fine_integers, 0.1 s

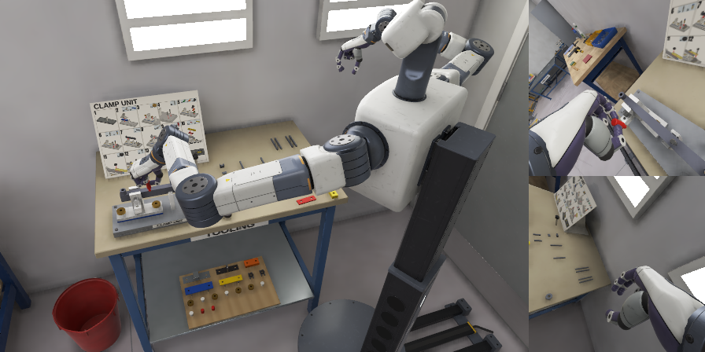R 449 -401 386, 0 -1 -100, 99 17 0, 36, tips 15 21 124, 24 72 125, 6 72 125, -10 40 66, -22 39 59. L 655 412 181, 3 1 -100, -74 -67 -3, 3, tips 18 -34 106, 18 -58 108, 6 -45 63, -10 -43 56, -22 -42 51. Base. Camera -261 879 1015, 51 -58 -63, -74 -67 2
44939,-40081,38576,20178,23985,-52,3560,1474,2147,12439,2379,7205,12520,648,7209,12539,-990,4044,6575,-2158,3887,5925,65489,41177,18056,-28529,12617,-304,252,1757,-3356,10626,1829,-5757,10820,650,-4460,6303,-1041,-4341,5556,-2204,-4205,5053,0,0,0

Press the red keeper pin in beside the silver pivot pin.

44950,-40081,38557,20179,23990,-56,3575,1476,2070,12437,2381,7201,12522,651,7203,12542,-993,4048,6577,-2133,3881,5927,67420,44697,16156,-28688,12091,-468,0,1781,-3768,10420,1901,-5152,10454,652,-4464,6298,-1016,-4286,5574,-2137,-4117,5118,2,12,1
